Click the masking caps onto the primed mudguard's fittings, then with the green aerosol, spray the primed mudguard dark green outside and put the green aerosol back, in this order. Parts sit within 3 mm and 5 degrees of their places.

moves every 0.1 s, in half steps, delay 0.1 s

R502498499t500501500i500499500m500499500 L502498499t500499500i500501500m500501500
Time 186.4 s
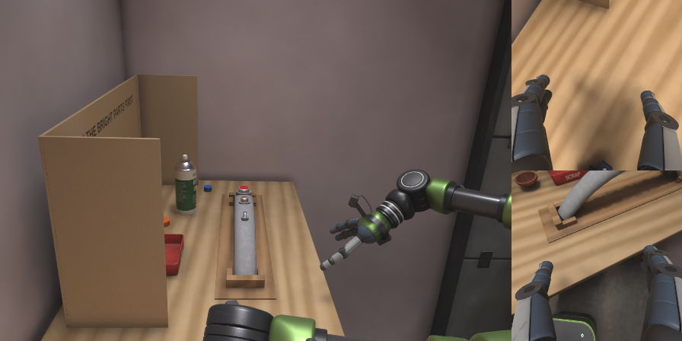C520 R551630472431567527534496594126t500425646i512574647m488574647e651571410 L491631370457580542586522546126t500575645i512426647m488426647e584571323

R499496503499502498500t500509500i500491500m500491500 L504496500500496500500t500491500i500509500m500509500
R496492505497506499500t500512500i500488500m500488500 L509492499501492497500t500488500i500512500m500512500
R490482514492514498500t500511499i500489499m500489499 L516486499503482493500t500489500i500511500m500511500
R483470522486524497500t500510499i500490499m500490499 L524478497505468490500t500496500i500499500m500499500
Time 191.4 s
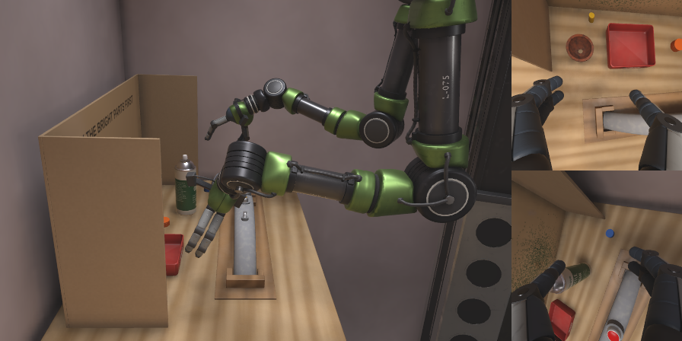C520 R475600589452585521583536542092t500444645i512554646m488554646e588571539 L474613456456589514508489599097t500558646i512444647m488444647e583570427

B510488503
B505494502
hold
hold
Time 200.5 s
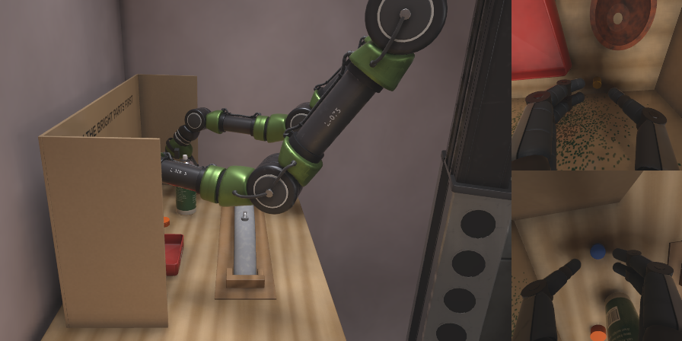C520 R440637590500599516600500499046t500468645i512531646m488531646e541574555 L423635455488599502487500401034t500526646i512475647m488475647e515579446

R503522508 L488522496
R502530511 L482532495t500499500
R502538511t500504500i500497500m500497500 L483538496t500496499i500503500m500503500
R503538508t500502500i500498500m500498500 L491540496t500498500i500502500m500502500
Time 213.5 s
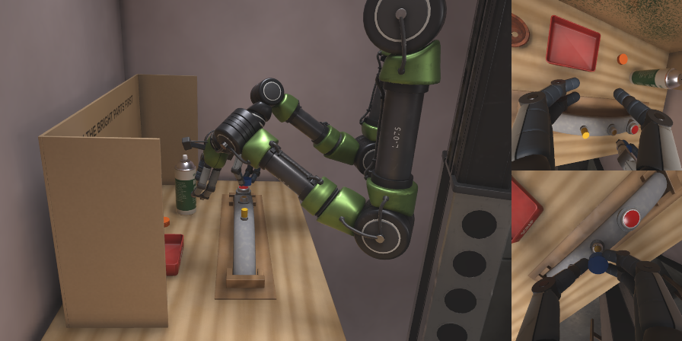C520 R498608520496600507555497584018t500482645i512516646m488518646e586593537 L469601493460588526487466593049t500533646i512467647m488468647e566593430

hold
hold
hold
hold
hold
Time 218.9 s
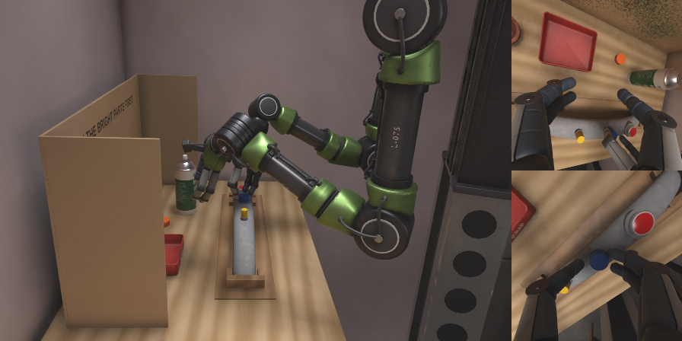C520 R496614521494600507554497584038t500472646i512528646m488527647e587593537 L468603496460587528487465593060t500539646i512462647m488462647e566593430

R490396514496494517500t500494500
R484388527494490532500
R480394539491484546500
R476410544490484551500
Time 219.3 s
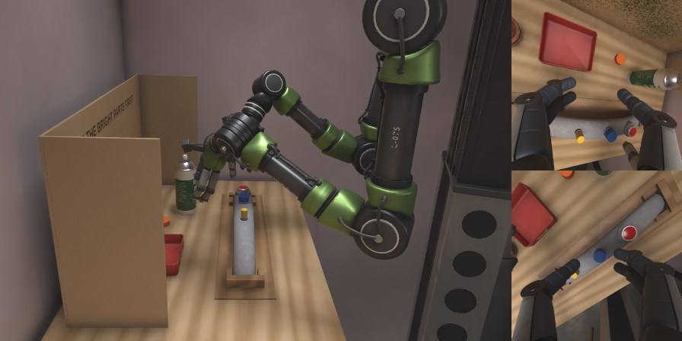C520 R492596525478597503549508587049t500466645i512532646m488533647e584592537 L468603496460587528487465593060t500539646i512462647m488462647e566593430

R477428543492486550500
R483448532496490538500
R488462522497492525500
R494478509500496514500
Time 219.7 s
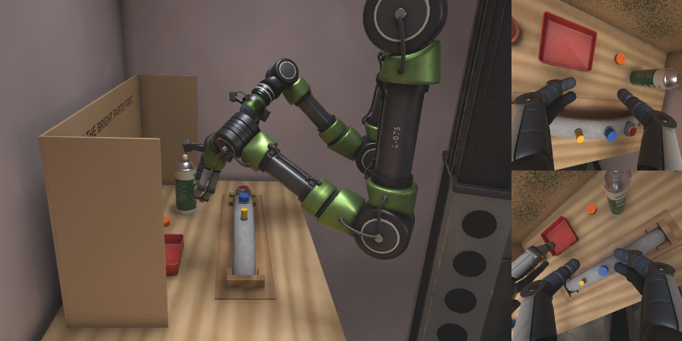C520 R488585531454589497538523590049t500466645i512533646m488533647e588593538 L469603496460587528487465593060t500539646i512462647m488462647e566593430

R498490504
hold
hold
hold
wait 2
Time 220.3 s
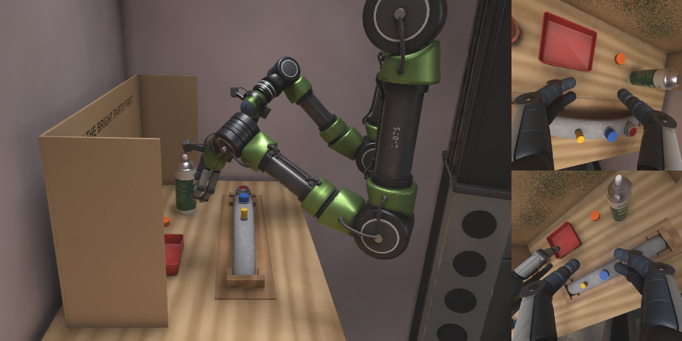C520 R488584531452587497537524590049t500466645i512533646m488533647e588593538 L469603496460587528487465593060t500539646i512462647m488462647e566593430

B507497500
B519491500
B532485500
B542481499
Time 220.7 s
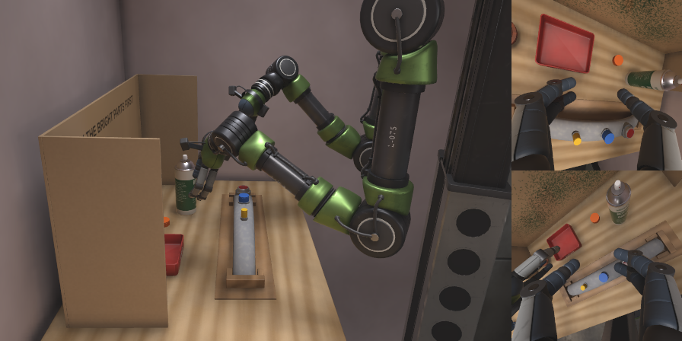C520 R483583535451587497537523590049t500466645i512533646m488533647e582593544 L464602500459587528488464592060t500539646i512462647m488462647e560593435

B548479499
B551477500
B549478500
B543481500
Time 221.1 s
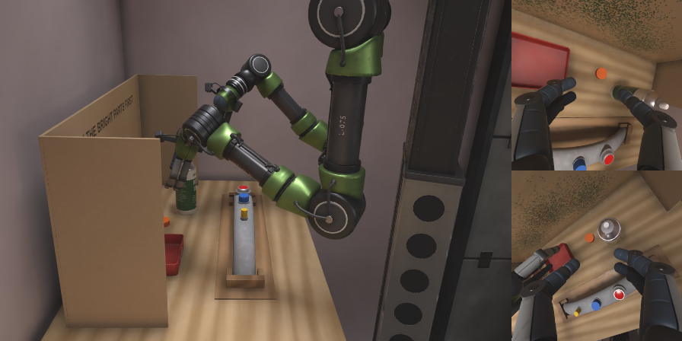C520 R463584553452588497537524590049t500466645i512533646m488533647e565593559 L444604518460587528487465593060t500539646i512462647m488462647e542593451

B533485499
B521490500
B509496500
hold
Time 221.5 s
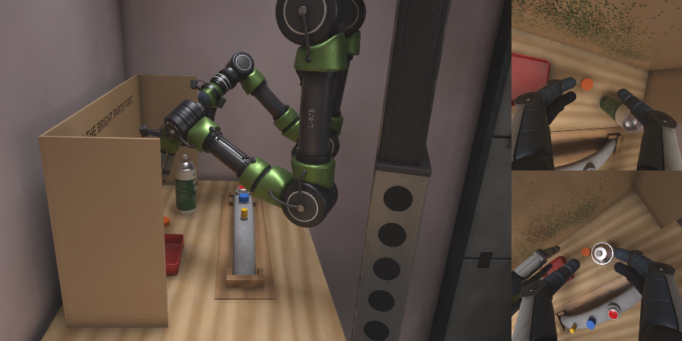C520 R456584561452588497537524590049t500466645i512533646m488533647e557593567 L436603526460587527487465593060t500539646i512462647m488462647e534593458

hold
hold
hold
hold
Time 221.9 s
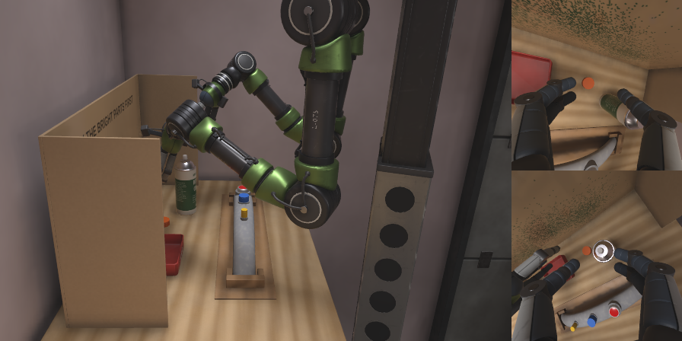C520 R457584559452587497537523590049t500466645i512533646m488533647e557593566 L438603524460587528488465593060t500539646i512462647m488462647e534593458

hold
hold
R505498497500500500500
R505498497
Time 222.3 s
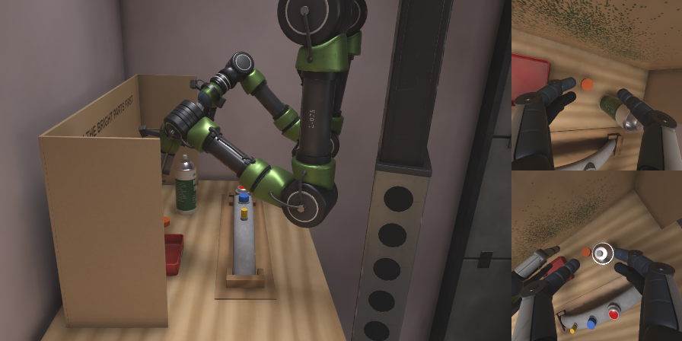C520 R456584560452588497537524590049t500466645i512533646m488533647e557593566 L437603525460587528487465593060t500539646i512462647m488462647e534593458

R503498498
hold
hold
L500506507498500497500
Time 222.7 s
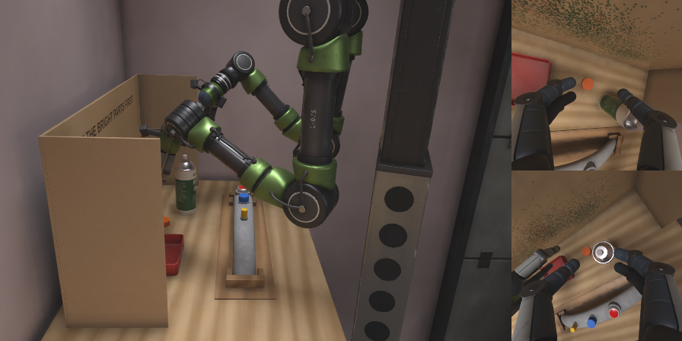C520 R456584560452588497537524590049t500466645i512533646m488533647e556593566 L437603525460587528488465593060t500539646i512462647m488462647e534593458

L498516511496498490500
L500532507491492482500
L505550497487482475500
L511568488480472465500
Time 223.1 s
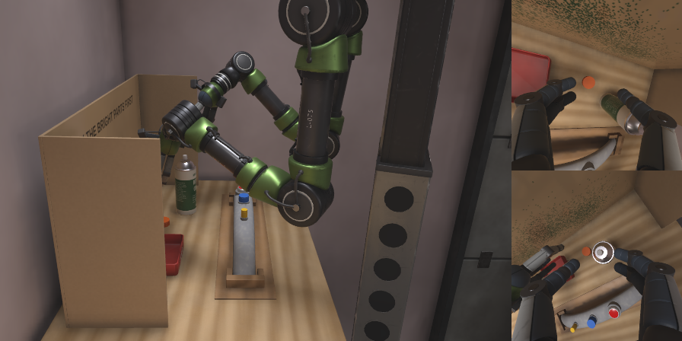C520 R456584560452588497537524590049t500466645i512533646m488533647e557593566 L437609526467592522480471594060t500539646i512462647m488462647e531593460

L511582491477468460500
L498584520475480457500
L484580553476496458500
L477568564484508467500
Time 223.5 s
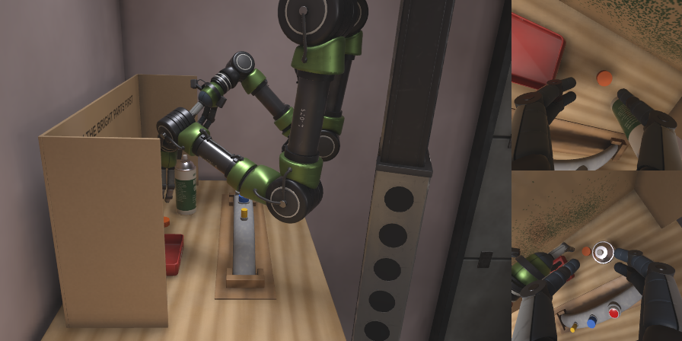C520 R456584559452588497537524590049t500466645i512533646m488533647e557593566 L437623528489599505464492593060t500539646i512462647m488462647e521592466

L480560555491510478500
L491552531497508488500
L500546514498506494500
L505538504
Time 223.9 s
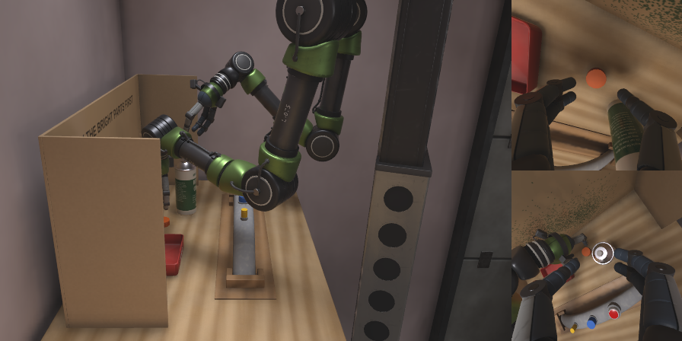C520 R456584560452588497537524590049t500466645i512533646m488533647e557593566 L435634535500600500468500595060t500539646i512462647m488462647e512591472

L504528500
L502516499
hold
hold
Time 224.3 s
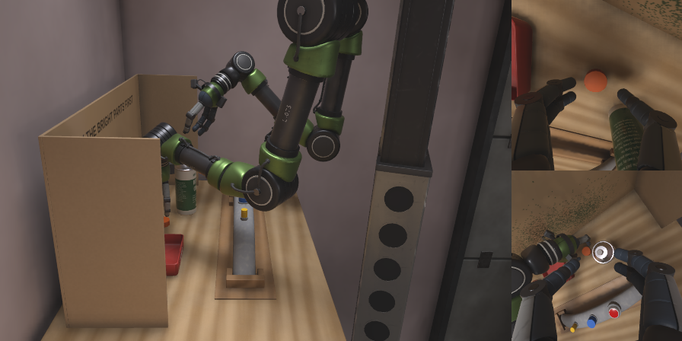C520 R456584560452588497537524590049t500466645i512533646m488533647e557593566 L435638535500600500469500595060t500539646i512462647m488462647e513591472

L502500499
hold
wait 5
L502504499
L502512499
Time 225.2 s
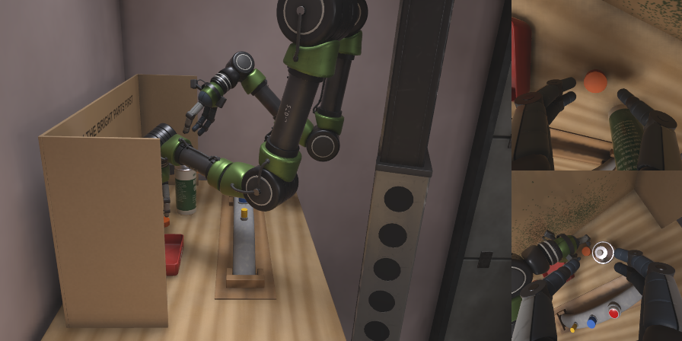C520 R456584560452588497537524590049t500466645i512533646m488533647e557593566 L435638535500600500469500595060t500539646i512462647m488462647e513591471

L502522499
L503528501
L503530501t500496500i500503500m500503500
L503532501t500498500i500502500m500502500
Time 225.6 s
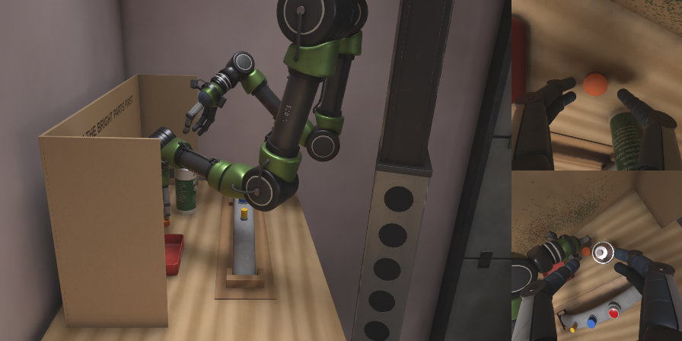C520 R456584560452588497537524590049t500466645i512533646m488533647e557593566 L435642535500600500469500595060t500539646i512462647m488462647e513591471

L502528499t500495500i500504500m500504500
L502522499
L502512499t500495500i500505500m500505500
L502506499t500495500i500505500m500505500
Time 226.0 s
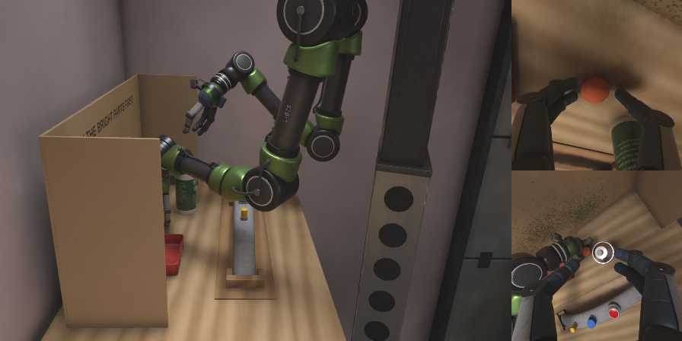C520 R456584560452588497537524590049t500466645i512533646m488533647e557593566 L435647535500600500469500595051t500534646i512466647m488466647e513591471

Lt500495500i500505500m500505500
Lt500495500i500505500m500505500
Lt500495500i500505500m500505500
Lt500495500i500505500m500505500
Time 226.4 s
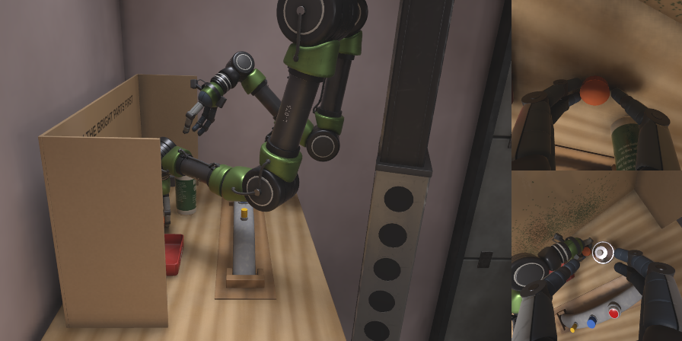C520 R456584560452588497537524590049t500466645i512533646m488533647e557593566 L435647535500600500469500595040t500528646i512472647m488472647e513591471

Lt500499500i500502500m500501500
Lt500491497i500506498m500507498
Lt500482494i500513496m500514496
Lt500476490i500518494m500519494
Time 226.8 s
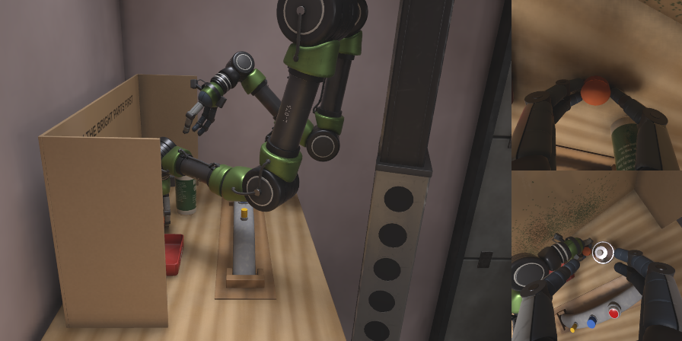C520 R456584560452588497537524590049t500466645i512533646m488533647e557593566 L435647535500600500469500595036t500526645i512474646m488473647e513591471

Lt500477491
Li500519495m500520494
R500498500500502500500 L502490499i500519494
R498496504500504500500 L502478499
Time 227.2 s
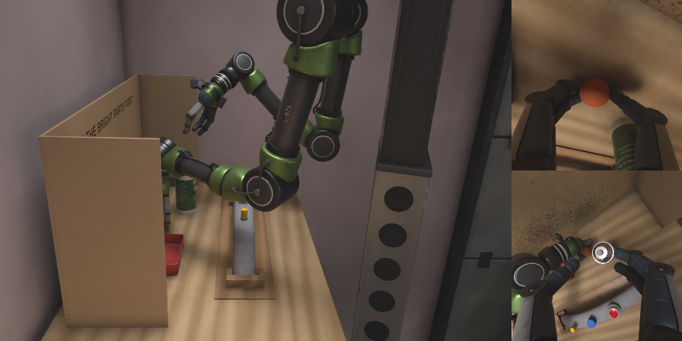C520 R456584560452588497537524590049t500466645i512533646m488533647e557593566 L435647535500600500469500595033t500524644i512474646m488474647e513591471

R494492509498506501500 L501460497501498502500
R489490512498508501500 L503446493504498502500
R490490511498508501500 L508432483509498506500
R494492509498508501500 L519422469515498512500
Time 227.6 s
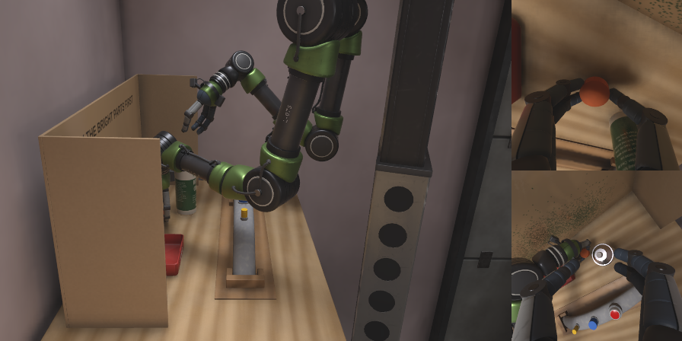C520 R455583561452587498541525588049t500466645i512533646m488533647e555593567 L435640535499600501468498595033t500524644i512474646m488474647e515591470

L536410456523500521500
R501498502 L554400451527504528500
R502498499 L578390467526512533500
L595384490520522535500
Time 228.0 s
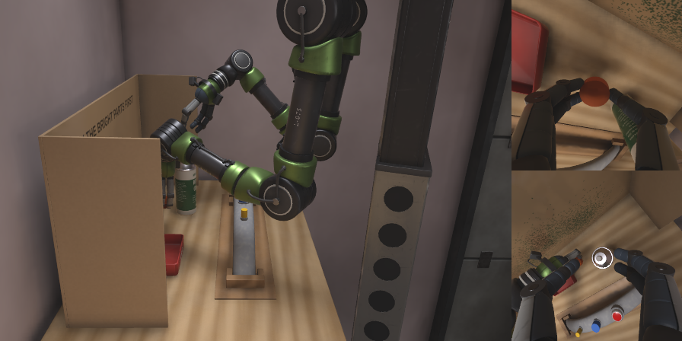C520 R454582562451587499543525587049t500466645i512533646m488533647e555593567 L441624528486598515470481594033t500524644i512474646m488474647e530593460

L608392522510534531500
L616406545500544526500
L625428563489552516500
L632446570481554507500
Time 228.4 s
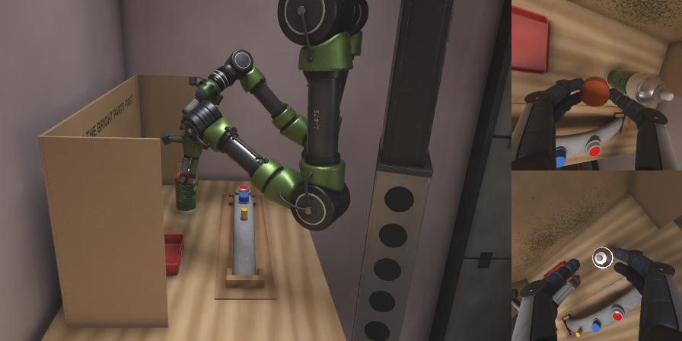C520 R454582562451587499543525587049t500466645i512533646m488533647e554593567 L460606532473593525494473596033t500524644i512474646m488474647e539592453

L640466568472556494500
L643480558466552484500
L633494539461544475500
L616506519460534473500
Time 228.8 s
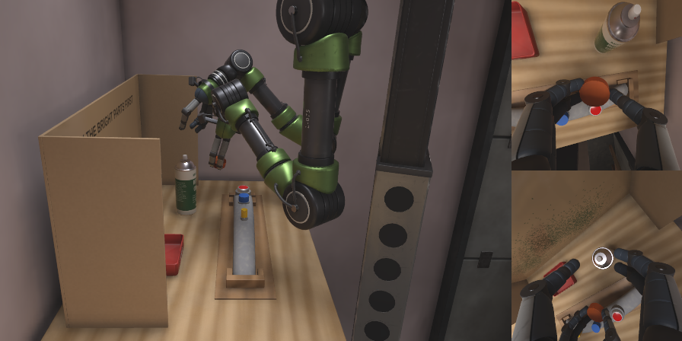C520 R454582562451587499543525587049t500466645i512533646m488533647e554593567 L484600542482597516525489596033t500524644i512474646m488474647e532593458

L587518502463524476500t500480493
L558528494473516479500
L533538493481508486500
L517542494
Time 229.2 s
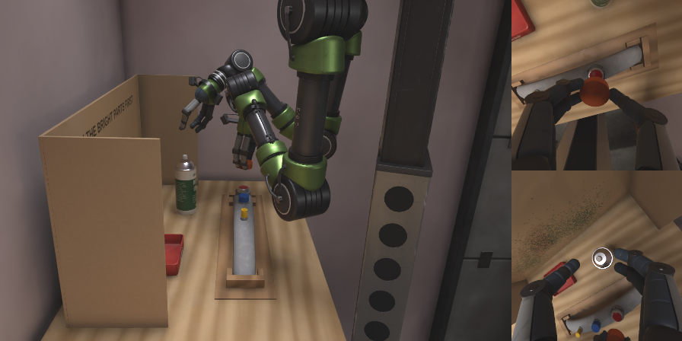C520 R454582562451587499543525587049t500466645i512533646m488533647e554593567 L498604542496600497537504593033t500524644i512474646m488474647e529593463

L508538495
L505528497
L503514498
hold
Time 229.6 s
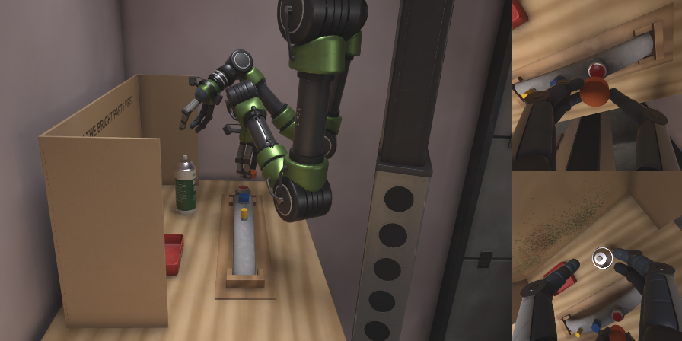C520 R454582562451587499543525587049t500466645i512533646m488533647e554593567 L500610542498600495538506592033t500524644i512474646m488474647e530593461

L502502499
hold
hold
hold
hold
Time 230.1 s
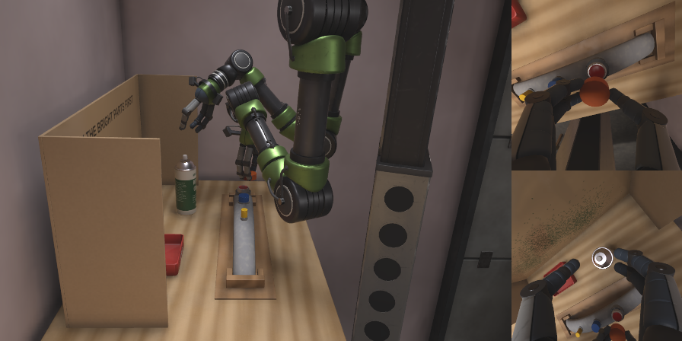C520 R454582562451587499543525587049t500466645i512533646m488533647e554593567 L500610542498600495538506592033t500524644i512474646m488474647e530593460

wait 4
L500502500
L498506501
L496508500
L496508500
L494508502
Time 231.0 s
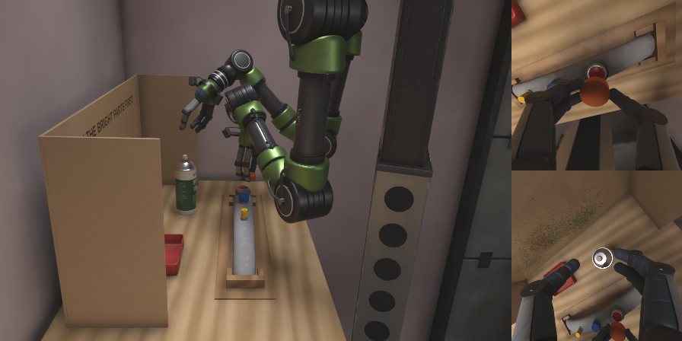C520 R454582562451587499543525587049t500466645i512533646m488533647e554593567 L499612542498600495538506592033t500524644i512474646m488474647e530593460

L494508502502500499500
L494508502
L496508500
L496510500
